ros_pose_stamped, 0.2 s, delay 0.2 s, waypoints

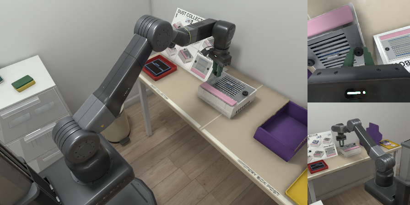R 783 -59 112, 0 0 -100, 30 95 0, 24. Camera 25 -478 765, 43 55 -72, 73 -68 -7
pose: {position: {x: 0.7830, y: -0.0588, z: 0.1118}, orientation: {x: 0.153, y: 0.988, z: -0.002, w: 0.000}}
gripper: {position: 0.0237}

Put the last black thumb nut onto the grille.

pose: {position: {x: 0.7837, y: -0.0587, z: 0.1027}, orientation: {x: 0.153, y: 0.988, z: -0.002, w: 0.000}}
gripper: {position: 0.0105}
